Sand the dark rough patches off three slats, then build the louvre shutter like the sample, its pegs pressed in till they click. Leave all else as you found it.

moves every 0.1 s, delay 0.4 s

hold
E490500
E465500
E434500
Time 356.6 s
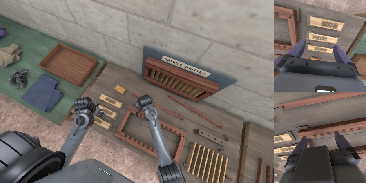C569 R512708296500600500590500456094e537648209 L435691287500600500410500544094e411641202 E526569

E413500
E413500
E435500
hold
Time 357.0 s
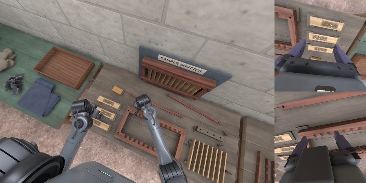C569 R509708296500600500592500460094e538648211 L433691284500600500408500540094e413641198 E521569

hold
hold
hold
hold
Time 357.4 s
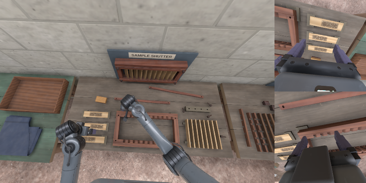C569 R484707293500600500600500495094e541647223 L417689255500600500400500505094e428640168 E503569

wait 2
B505499500
B517495500
B533491499
B544488499
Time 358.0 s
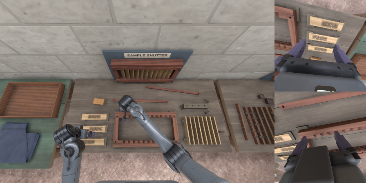C569 R481707292500600500600500500094e542647225 L416689251500600500400500500094e432640164 E500569

B547486499
B543487499
B532491500
B515496500
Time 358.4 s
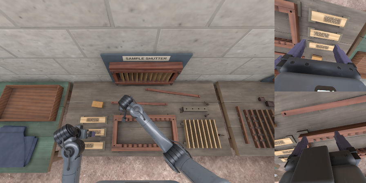C569 R485705294500600500600500500094e545645224 L420688252500600500400500500094e436638163 E500569

hold
hold
hold
hold
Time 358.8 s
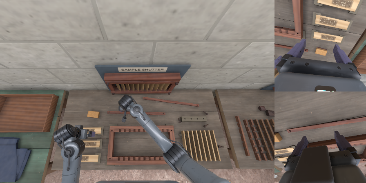C568 R481705298500600500600500499094e540645228 L416688257500600500400500501094e430638168 E500569

hold
hold
R510501494501500500500 L499510505500503501500
R521501487 L497521512499507502500
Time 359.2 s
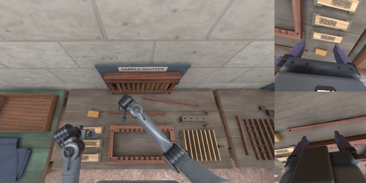C569 R481705296500600500600500499094e540645228 L415687256500600500400500501094e430638169 E500569

R533503480502500499500 L497528516498511503500
R539503477504500498500 L494530519498515504497
R543503475504500498500 L494527519499517504500
R544503475504500498500 L495522517499517504496
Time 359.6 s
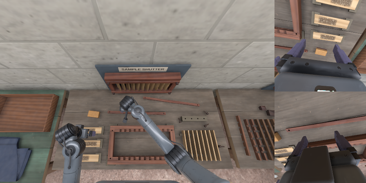C568 R484705294500600501600500499094e542646227 L415691257499600500400499505094e430639169 E500569

R544503475505500498500 L495518516498517505500
R544503474505500498500 L495515516498517505500
R544502475505500497500 L495512514498516504500
R544502475506500497500 L496511513498516504496
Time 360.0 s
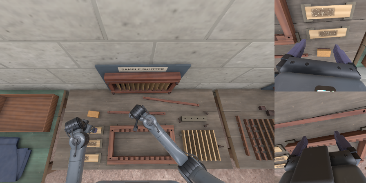C568 R501706284502600506600498499094e557649214 L413703265493600498404494527094e429642177 E500569

R544501475506500497500 L496509514499517504500
R544501475506500497500 L496508513499517504500
R543501476507500498500 L496507513498517504500
R542501476507500498500 L496506513498516504496
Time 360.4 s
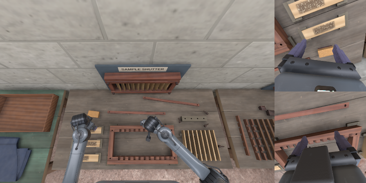C569 R521707272506599515600494498094e579646203 L410710272485599497415489551086e421644184 E500569

R540501478506500497500 L497505512499515504500
R538502479505500497500e534464531 L497504510499514504500
R536502477505500498500e521473519 L496502509498514503500
R537501474505500498500 L496502509498514503500
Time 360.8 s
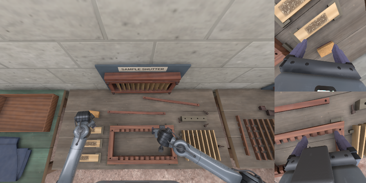C569 R537708262509597524600491498094e607633203 L409713277479598499430486570086e415644189 E500569

R541500477506500497500 L498503510498515504496
R543500477507500496500 L497503511498516504500
R543500476508500496500 L496503511498516504500
R542500476508500497500 L497503511498516504500
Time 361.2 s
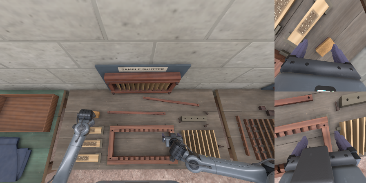C568 R554708252513594532599488497094e624616216 L407715282473596502449484584082e409644193 E500569

R539500478507500497500e507489489 L497502512499517504497
R529500484505501497500 L497502512499517504500
R517500490504501498500 L496502512498516504500
R508500495 L497502512498516504500
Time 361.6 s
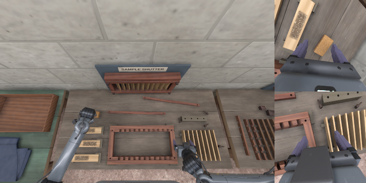C569 R575708240517588543598483495094e629610213 L406716287468594507474484595078e403642198 E500569

R503501499500500500500 L498503511498515504497
L498502508499511503500
L499501505499507501500
hold
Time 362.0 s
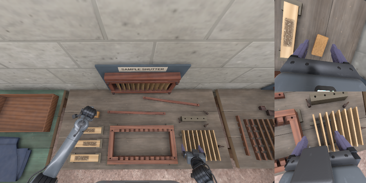C569 R586708233521584550598480493094e631606209 L405717293464592513501486599075e397640203 E500569

hold
L500500500
hold
hold
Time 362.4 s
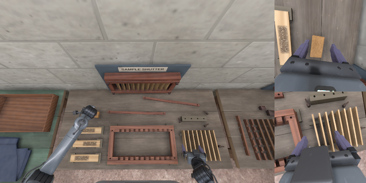C568 R587708233521585549598480493094e632605209 L404718296463591517516488598072e393638207 E500569

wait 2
Le490495506
Le485491512
L498499501e486491513
L500500501500500500500e488492513
Le488492515
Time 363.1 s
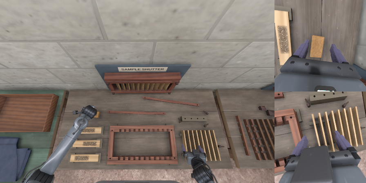C569 R586708233521585549598480493094e632605209 L404718296463591517516488598072e393639206 E500569

L500500500500500500500e488491517
Le489491518
Le489490520
Le490488522
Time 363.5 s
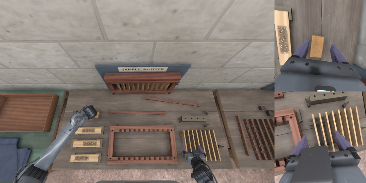C568 R586708233521585549598480493094e632605209 L404718296463591517516488598072e387635212 E500569

Le490487524
Le490486525
Le492485525
Le494485523
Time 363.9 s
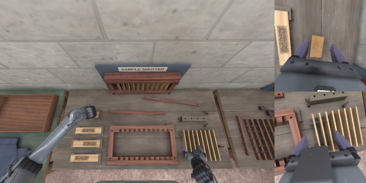C569 R586708233520585549598480493094e632605209 L404718296463591518516488598072e381630221 E500569

R500500500
hold
hold
hold
